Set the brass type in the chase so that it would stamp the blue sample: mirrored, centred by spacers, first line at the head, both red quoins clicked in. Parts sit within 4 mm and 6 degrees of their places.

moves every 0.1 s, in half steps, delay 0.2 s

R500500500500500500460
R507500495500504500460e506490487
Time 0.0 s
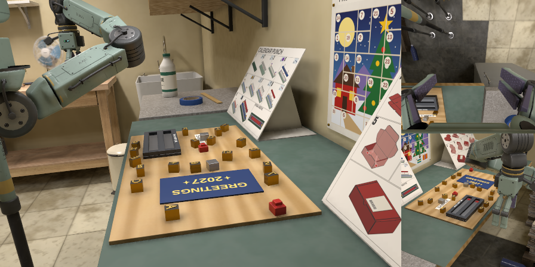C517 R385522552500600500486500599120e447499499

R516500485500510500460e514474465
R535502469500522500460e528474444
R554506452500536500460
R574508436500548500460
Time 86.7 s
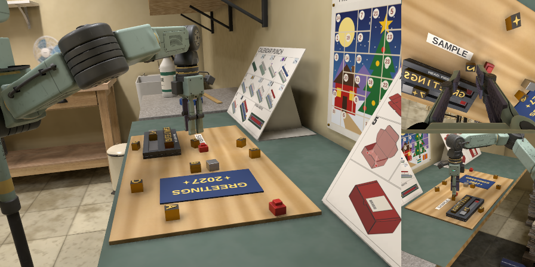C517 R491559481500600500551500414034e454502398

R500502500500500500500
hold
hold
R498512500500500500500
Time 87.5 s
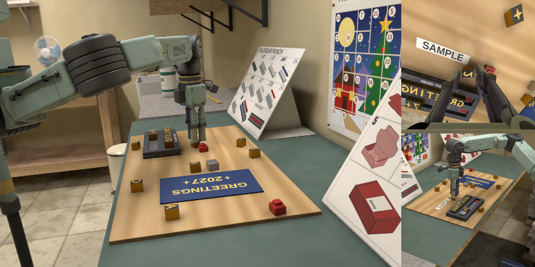C517 R492565480500600500547500412034e456506398

R500502500
hold
R500496500
R500478500
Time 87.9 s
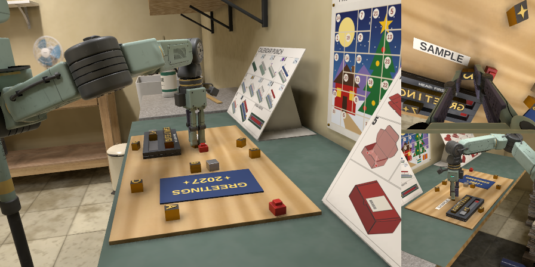C517 R492566480500600500546500411025e456507398

R498456500500500500496
R494450501500508500500
R489456504500520500500
R477472508500538500500
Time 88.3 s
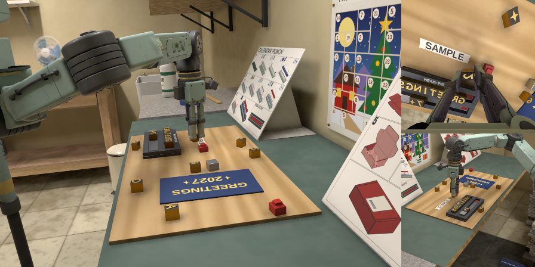C517 R492560480500600500545500411025e455504398

R465484510500556500500e496492499
R456492514500572500500e499502496
R450494515500584500500e496492499
R446496518500588502500e498496500
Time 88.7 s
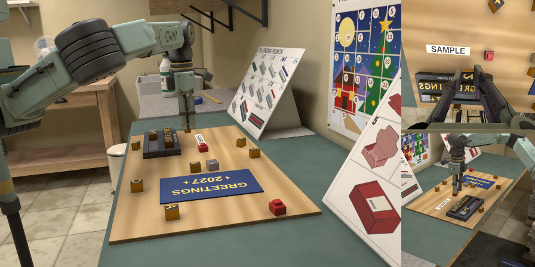C517 R487555482500600500521500402025e453500398

R444498518500590502500e498496500
R448500516500588502500e503502504
R448500516500590500500e507510503
R448502518504588497500e502504500
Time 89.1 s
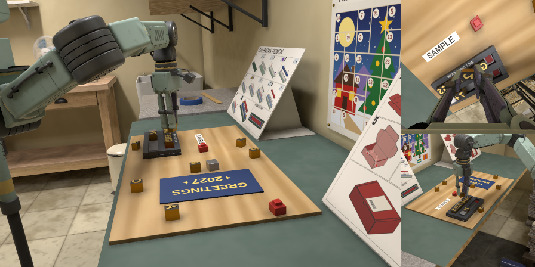C517 R476554485500600500458500409025e453499398

R448506518505586493500e492480499
R458506514504574491500e484462503
R467504510504558491500e481458506
R479506506503540491500e467440508
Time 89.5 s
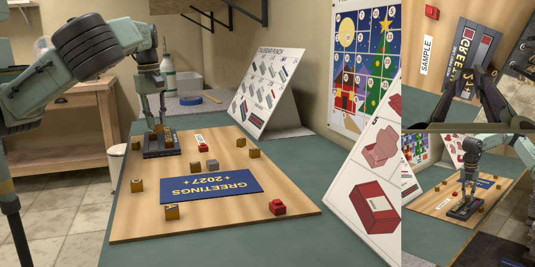C517 R463555489505600501408505460025e453498398

R489508504503522491500e446410514
R497514505e460432515
R501512504502502500500e487476508
Re500498502
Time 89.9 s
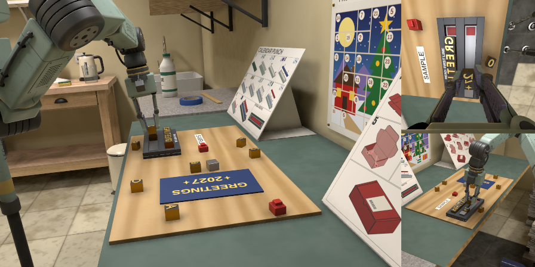C517 R459557491512599501402512485025e445483400

hold
hold
hold
R500500500
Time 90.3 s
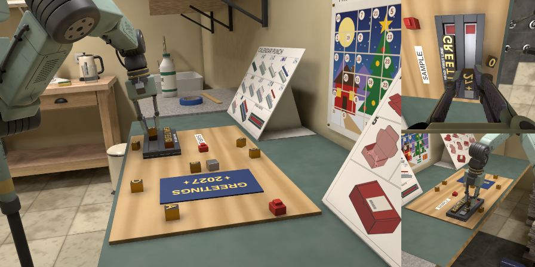C517 R459558491511599502402512486025e443480401

R500502502
R501502504
hold
hold
hold
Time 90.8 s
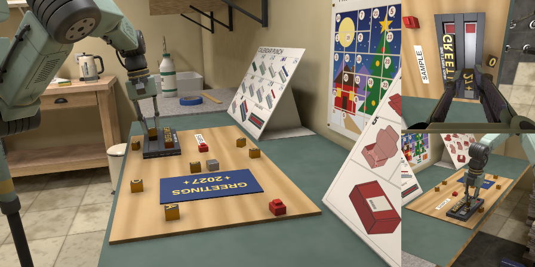C517 R459558492511599502402512486025e444480402

R500496500
R500494500
R500496498502500498500
hold
hold
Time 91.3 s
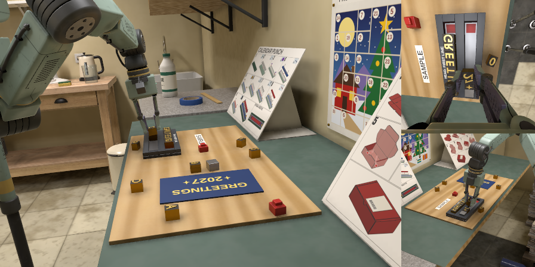C517 R459558492512599502402512485025e444480402

hold
hold
R502502500
hold
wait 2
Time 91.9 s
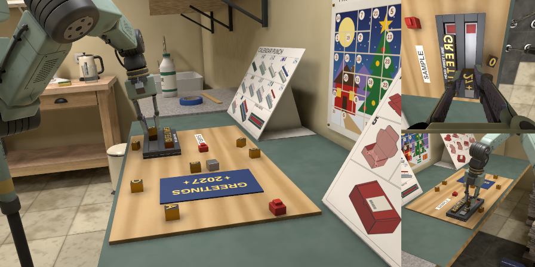C517 R459558491512599503402513486025e443480401

R500496500500498498500
R500494500
hold
hold
hold
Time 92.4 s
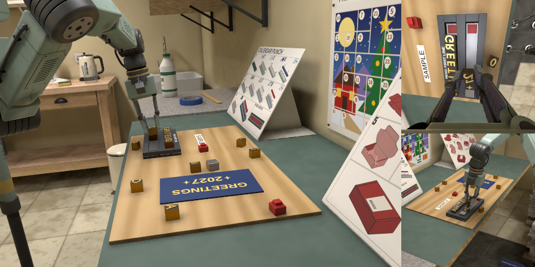C517 R460557491513599503402514485025e443480401

hold
R502500500502500500500
hold
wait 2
R500496500500500498500
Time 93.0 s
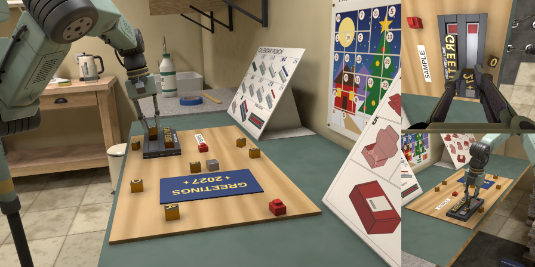C517 R460557491513599504402514485025e443480401

R500494498
R500494498500500498500
hold
hold
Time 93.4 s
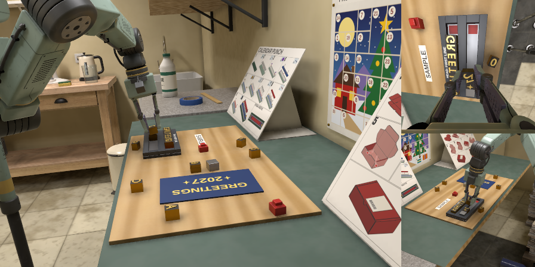C517 R460557491514599503402515485025e442480401

hold
R498508502509498503500e512538475
R496514503518496507500e520572454
R498516500518498507500e518574454
R496514501513498506500e513556469
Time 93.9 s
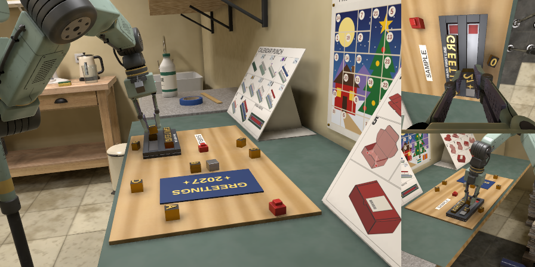C517 R460557491514599506402515484025e443482399

R496510501
R498502500502500502500
hold
hold
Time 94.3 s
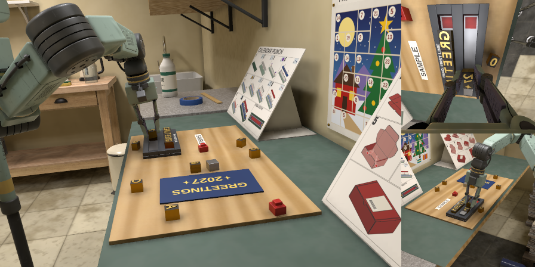C517 R459560492510598516402512484025e446494392

R500500500
R500502502
R499506504
R499508504e499490508
R498510502e495484507
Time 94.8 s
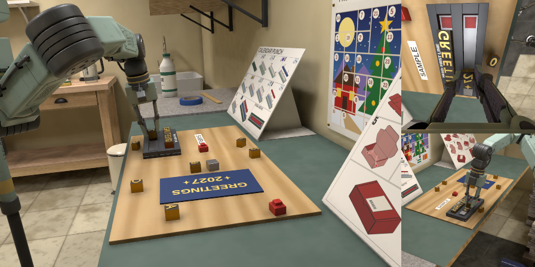C517 R459560492509598516402512484025e446495392

R498510502496502503500e500484512
R501508504489502506500
R503508506482502511500
R503508506480502512500
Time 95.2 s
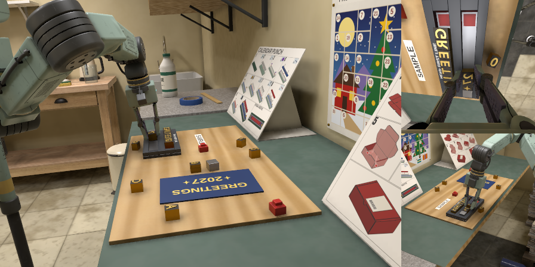C517 R459562492509598515402511485025e446492394

R503506506483502509500
R500502502491502504500
R500500500
R500500500500500500500
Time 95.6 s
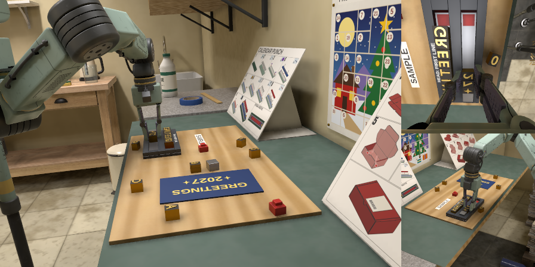C517 R459564494501600502401501485025e451489403

hold
R500500500500500500510
R500500500500500500506
hold
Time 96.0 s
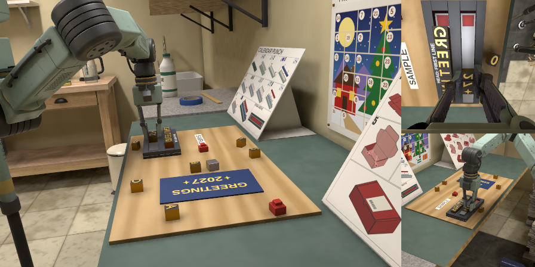C517 R459564494500600500401500486025e452489404

hold
R500496500
R500480500e505512495
R500468498500498500500e508522490
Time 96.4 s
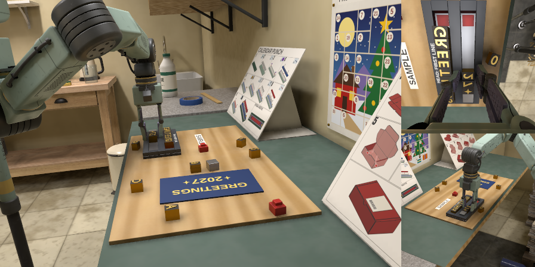C517 R459564494500600500401500486035e452489405

R497470496500488500503e512532490
R493480493500476500500e514538489
R486490490500458500500e512538488
R479496486500440500500e505532485
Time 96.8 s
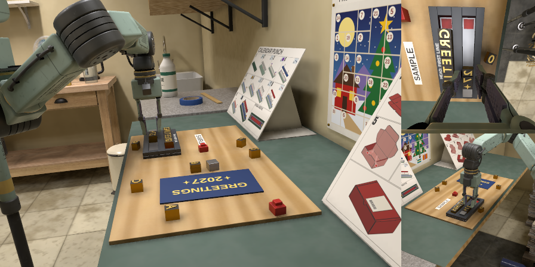C517 R459559493500600500402500482031e453493403

R474498480500424500500e505536481
R471498477500416500500e505540481
R469502475498412500500e500532480
R471504477498414500500e497524482
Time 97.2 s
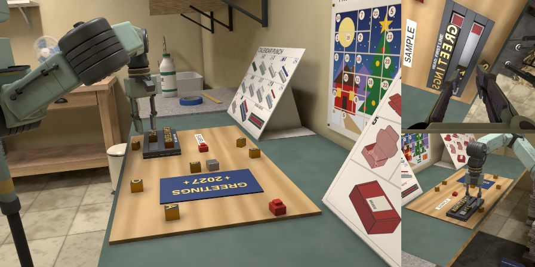C517 R455557490500600501418501443034e455501399

R476502482500428500500
R483506487500446500500
R488518492500464500500
R493524495498480500500
